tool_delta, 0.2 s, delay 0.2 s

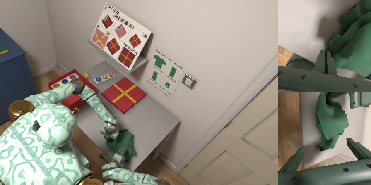R 81 1222 466, 27 74 62, 29 -67 68, 110. L 5 1267 610, 0 100 0, 92 0 -39, 3. Base. Camera 2097, 13 77 63, 99 -16 0

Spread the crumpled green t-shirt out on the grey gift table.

R500500500 L504483485500500472499 B500500500
